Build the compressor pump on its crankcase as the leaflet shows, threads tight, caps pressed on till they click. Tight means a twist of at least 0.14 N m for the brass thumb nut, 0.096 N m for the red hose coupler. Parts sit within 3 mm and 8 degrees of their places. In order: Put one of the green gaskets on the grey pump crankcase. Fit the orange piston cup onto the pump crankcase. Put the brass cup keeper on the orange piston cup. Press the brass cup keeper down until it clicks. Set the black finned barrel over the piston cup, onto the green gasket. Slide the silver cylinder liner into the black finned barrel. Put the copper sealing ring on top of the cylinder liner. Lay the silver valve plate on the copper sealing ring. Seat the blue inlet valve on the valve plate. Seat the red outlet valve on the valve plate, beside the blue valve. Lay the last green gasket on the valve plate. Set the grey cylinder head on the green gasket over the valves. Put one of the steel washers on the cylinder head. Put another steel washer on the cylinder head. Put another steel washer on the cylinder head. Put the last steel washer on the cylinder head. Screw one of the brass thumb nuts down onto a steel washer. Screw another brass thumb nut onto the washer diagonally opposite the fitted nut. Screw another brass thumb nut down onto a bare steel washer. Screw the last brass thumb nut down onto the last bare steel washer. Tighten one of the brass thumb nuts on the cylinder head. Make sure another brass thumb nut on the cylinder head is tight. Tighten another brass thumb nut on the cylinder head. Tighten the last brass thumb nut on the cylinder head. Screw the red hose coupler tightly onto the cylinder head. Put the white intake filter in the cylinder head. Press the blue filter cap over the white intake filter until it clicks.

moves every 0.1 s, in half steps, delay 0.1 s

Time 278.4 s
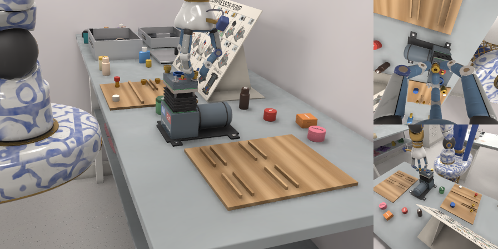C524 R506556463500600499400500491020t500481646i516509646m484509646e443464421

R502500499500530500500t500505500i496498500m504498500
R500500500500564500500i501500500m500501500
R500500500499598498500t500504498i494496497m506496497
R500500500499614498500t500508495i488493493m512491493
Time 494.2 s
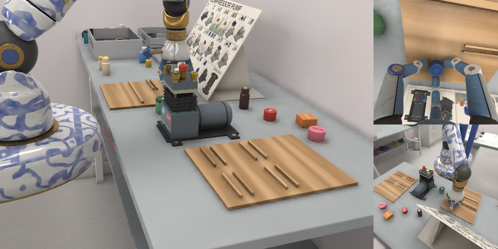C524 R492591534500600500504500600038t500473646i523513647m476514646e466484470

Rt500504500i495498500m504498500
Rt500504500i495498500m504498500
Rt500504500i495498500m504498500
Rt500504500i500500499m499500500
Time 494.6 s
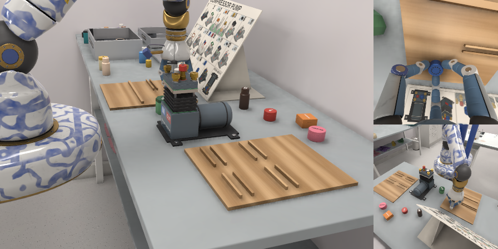C524 R492591534500600500504500600029t500478646i519511647m480512647e466484470

Rt500502499i496498498m504498498
Rt500506497i489494495m511494495
Rt500510495i483490492m517490492
Rt500512494i483490491m517490491
Rt500512495m517491492
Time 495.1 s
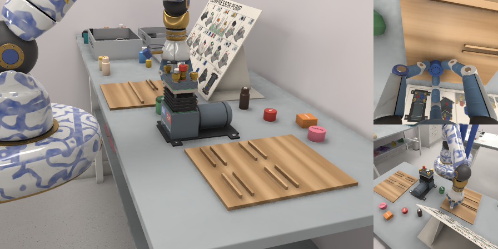C524 R492591534500600500504500600027t500479646i518510646m481511646e466484470

Rm517492492
hold
Rt500511495
hold
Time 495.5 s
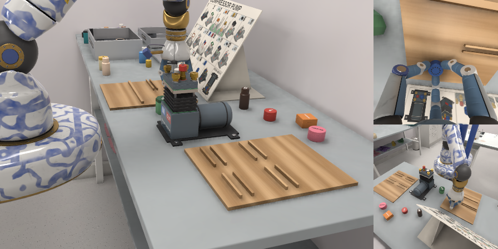C524 R492591534500600500504500600026t500479646i518510646m481511646e466484470

R500496500
R500476500
R500454496500502500500
R502436475500508500500
R503426453500516500500
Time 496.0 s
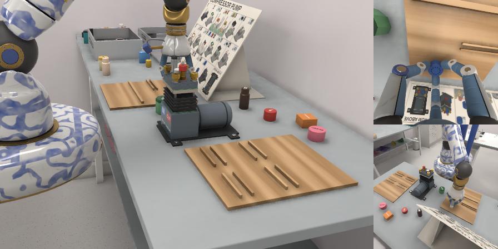C524 R492586533500600500505500600026t500479646i518510646m481511646e464481468

R503426430500524500500
R504430417498530501500
R503434411498532501500i483492492
R506436412498532501500
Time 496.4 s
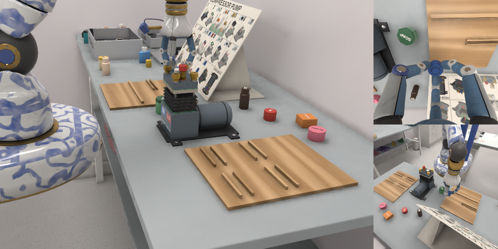C524 R493572522501600501519499598026t500479646i518510646m481511646e455470457

R506434412498532501500
R505436410499532503500
R503442406499532503500
R504452404498534501500
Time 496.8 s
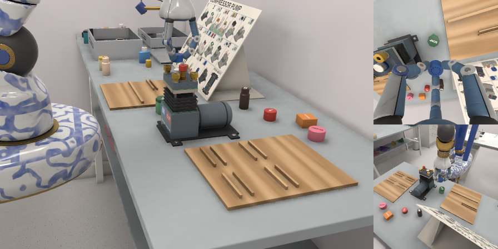C524 R494556500501600501545499589026t500479646i518510646m481511646e440462446

R506470403498536501500
R508488406498534501500
R505496425498526501500
R503498448498518501500
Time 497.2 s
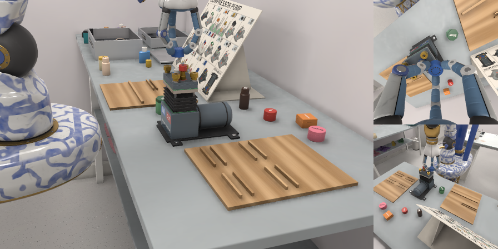C524 R496549479500600500566499575026t500479646i518510646m481511646e428459441

R501500473498510501500
hold
hold
hold
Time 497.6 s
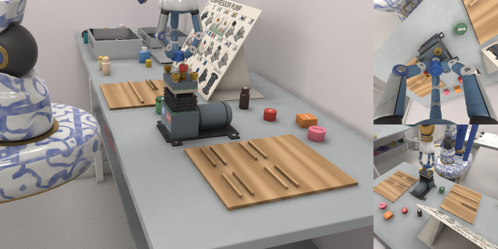C524 R496549472500600500573500569026t500479646i518510646m481511646e426459440

R504514498501500508500
R508526499504500514500
R510530498505500515500
R506526499505500515500
